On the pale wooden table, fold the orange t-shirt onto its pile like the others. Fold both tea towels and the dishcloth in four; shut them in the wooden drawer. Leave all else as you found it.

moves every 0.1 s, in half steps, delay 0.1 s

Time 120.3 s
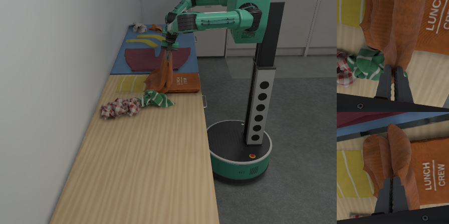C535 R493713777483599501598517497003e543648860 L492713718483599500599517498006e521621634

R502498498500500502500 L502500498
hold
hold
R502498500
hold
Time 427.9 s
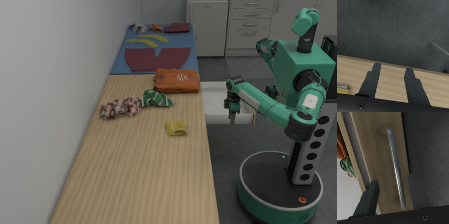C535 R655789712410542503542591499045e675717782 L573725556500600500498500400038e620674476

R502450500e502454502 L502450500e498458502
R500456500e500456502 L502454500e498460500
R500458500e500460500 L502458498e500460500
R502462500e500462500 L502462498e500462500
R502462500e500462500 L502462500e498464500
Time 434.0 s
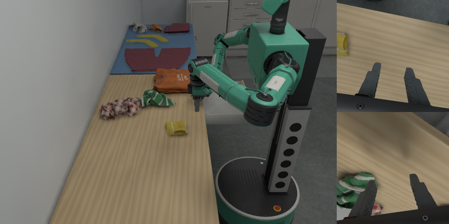C535 R533763667442582502550537422054e589696753 L526694540500600500498500400038e574642460

R458492432489522476500
R459492428489522476500
R461492426489522476500
R465492429491522477500
R467492431491522477503e443516426
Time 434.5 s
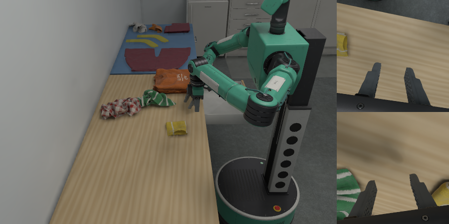C535 R521762649462592504538519410054e570705735 L526694540500600500498500400038e574642460

R470494436489522476500e449512429
R475496442489522476500
R477498443491522479500
R476502438492522481500
R473514432497522479500
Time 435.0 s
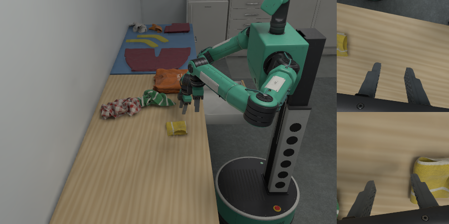C535 R513761632484599501521505402057e558709717 L526694540500600500498500400038e574642460

R473528428496522481500
R481532447498518486500
R493528473499512490500
R499516494499506494500
R502504500
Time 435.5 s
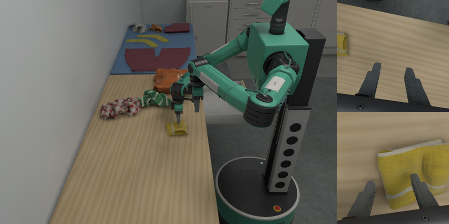C535 R507767617500600501503501400057e552713698 L526695540500600500498500400038e574642460

R502498502
hold
hold
hold
R501498504
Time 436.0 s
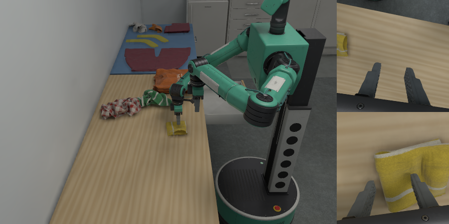C535 R506768616501600500503500400057e552714697 L526694540500600500498500400038e574642460

hold
hold
hold
R501508504
R503520504500500502500
R503526504
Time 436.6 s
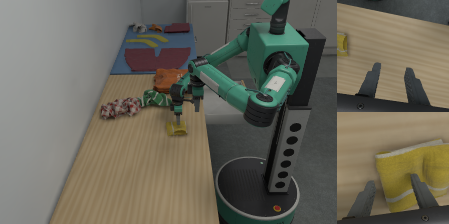C535 R506770617500600500503500400057e552714698 L526694540500600500498500400038e574642460

R501522504
R501512504
R502504502
hold
hold
hold
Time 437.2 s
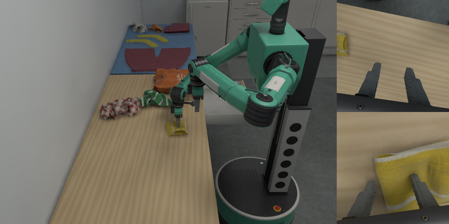C535 R507774617500600500503500400057e554716698 L526694540500600500498500400038e574642460

R502506502
R502512502
R502514500
R502512500
R502508502
R502506502
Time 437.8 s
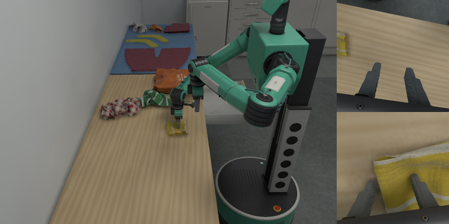C535 R507777617500600500503500400057e555717697 L526694540500600500498500400038e574642460

hold
R502504502
hold
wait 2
R502504502500500500492
hold
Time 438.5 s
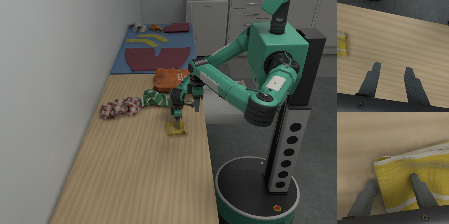C535 R507777617500600499503499400057e555717697 L526694540500600500498500400038e574642460

R501502504
R501502504
R501504504502502500493
hold
R501502504502500500492
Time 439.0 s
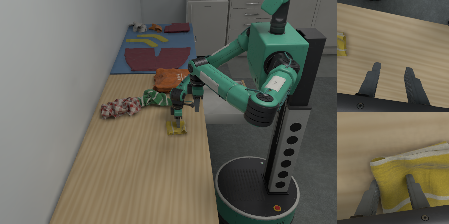C535 R506777617500600499502499400042e555717697 L526694540500600500498500400038e574642460

hold
R501504504502500500492
hold
R504504502502500500493
hold
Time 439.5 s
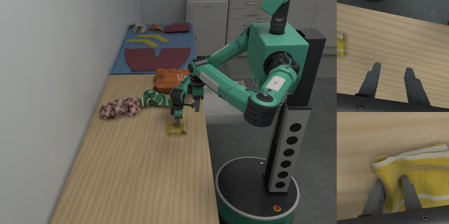C535 R506777617499600499502499400027e555717697 L526694540500600500498500400038e574642460

R503504504500500500492
hold
R501502504500500498495
hold
R502504502502500500495
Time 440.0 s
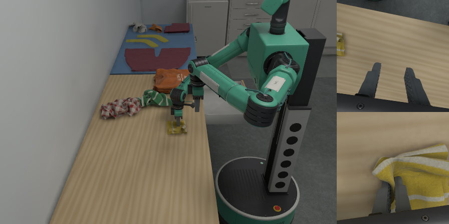C535 R507777617500600499503499400008e555717697 L526694540500600500498500400038e574642460

hold
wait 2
R502502502
hold
hold
R505492505494500499500
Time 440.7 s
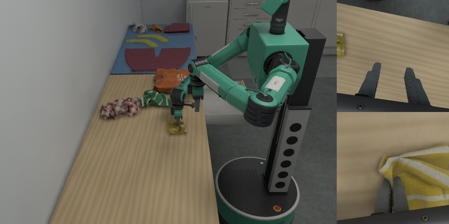C535 R506777617500600500503500400004e555717697 L526694540500600500498500400038e574642460

R509478509490500501500
R512466516486500500500
R514456520484500500500
R515456524482500500500
R517456524482500500500
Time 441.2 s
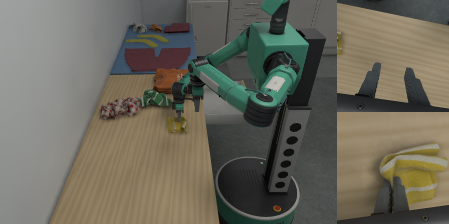C535 R509769620500599489503489401004e557716705 L526694540500600500498500400038e574642460

R516458528482500500500
R516460530482500502500
R518464533484500502500
R520466533486500500500
R515472528488500498500
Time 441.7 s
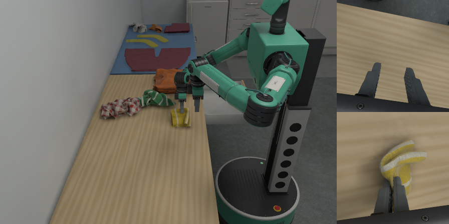C535 R513759628499596473503474404004e565715718 L526694540500600500498500400038e574642460

R510482519492500499500
R505490509
hold
hold
hold
R508494515496500501500
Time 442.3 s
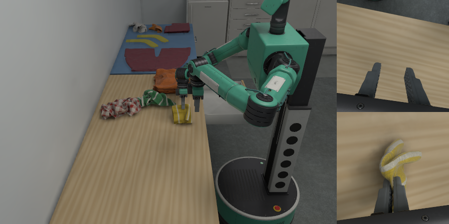C535 R515756631499595469502469405004e568714724 L526694540500600500498500400038e574642460

R515488528492500501500e522488535
R525484542488500500500
R530482550488502500500
R535484553486502500500
R538484551486500500500
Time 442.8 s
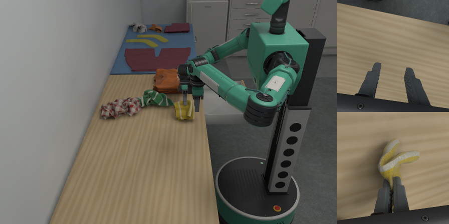C535 R519753639499593462502462407004e576711734 L526694540500600500498500400038e574642460

R542488552488500500500
R542490552490500499500
R542494552490500499500
R542496550490500501500
R544496550492502501500
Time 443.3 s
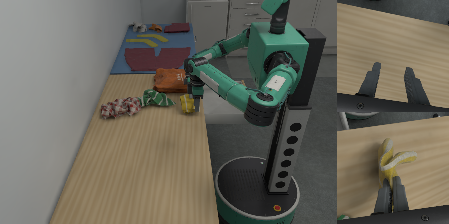C535 R530750653499588453501453412004e592705749 L526694540500600500498500400038e574642460

R546498548
R546500548498502498500
R548502547
R549502545498500500500
R549500545498500500500
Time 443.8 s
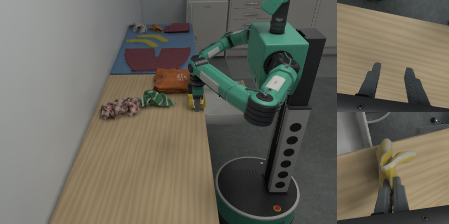C535 R542750666498586449500449414004e607693760 L526694540500600500498500400038e574642460

R553502545
R553502543
R551502541498500500500
R551502541
R553504541498502498500
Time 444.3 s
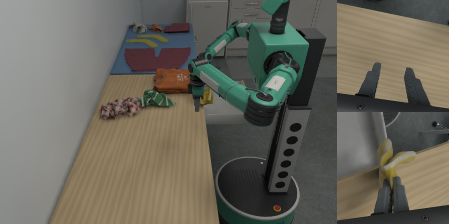C535 R555751678498585448499448415004e620675768 L526694540500600500498500400038e574642460

R553504541
R553504541498500500500
R555506539498500500500
R553508539
R554510537
